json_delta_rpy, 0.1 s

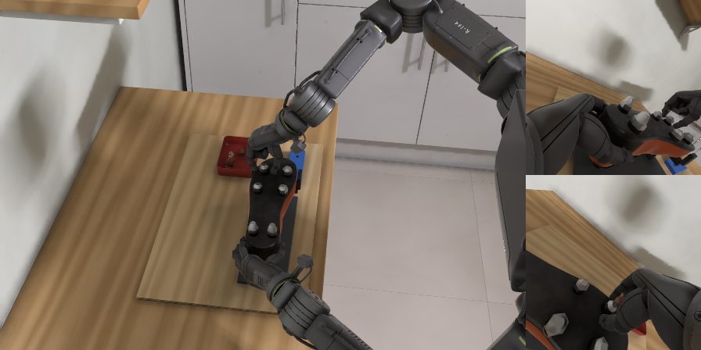R 556 -233 150, -3 -1 -100, 99 -14 -2, 16, tips 13 19 105, 13 59 106, 6 36 59, -8 34 54, -18 33 48. L 532 -57 107, -1 -97 -26, -100 1 0, 59, tips 13 -5 105, 17 -77 106, 3 -76 105, -10 -74 102, -23 -73 92. Base. Camera 408 816 1118, 10 -72 -68, -99 -14 0

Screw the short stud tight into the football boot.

{"right": {"position": {"x": -0.6, "y": -0.2, "z": 0.0}, "rotation": {"roll": 0.0, "pitch": 0.2, "yaw": 9.9}, "grip": 0.18, "thumb": {"thumb_x": 0.0, "thumb_y": 1.4, "thumb_z": 0.0}}, "left": {"grip": 0.55}}
